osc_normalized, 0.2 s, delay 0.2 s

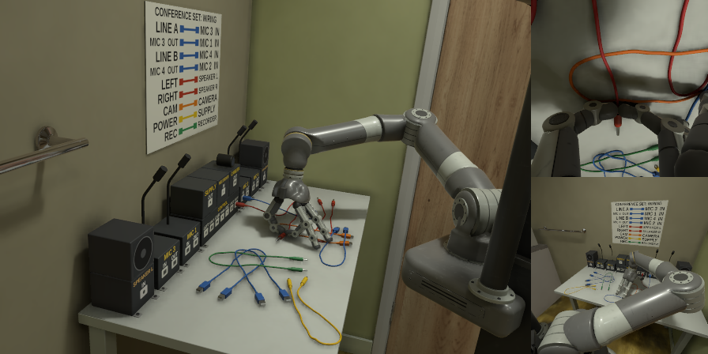R 513 235 4, -10 14 -99, -91 -41 4, 0, tips 0 -15 157, 30 126 156, 0 8 159, -30 112 167. Camera -396 1059 574, 74 -60 -30, -61 -79 7

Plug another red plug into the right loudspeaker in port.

[0.000, 0.002, 0.051, -0.006, 0.016, -0.019, 1.00, 0.000, 0.000, 0.000, 0.000, 0.000, 0.000, 0.000, 0.000, 0.000, 0.000, 0.010, -0.007]
